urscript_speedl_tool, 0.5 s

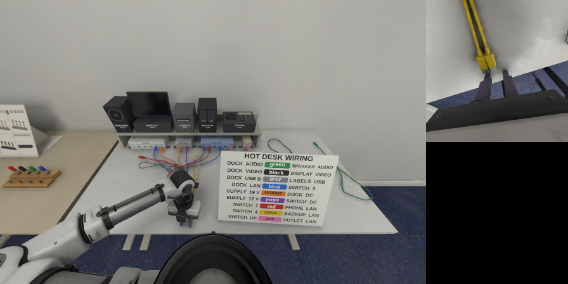R -108 628 195, -3 97 -24, 99 0 -14, 25. Base. Head 0 43. Camera 645, 0 68 73, 100 0 0

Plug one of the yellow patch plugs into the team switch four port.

speedl(in_tool([0.067, -0.004, -0.014, 0.00, 0.00, 0.00]), a=5)
rq_move(197)
set_base([0.000, 0.000, 0.000])
set_head([0.00, 0.00])
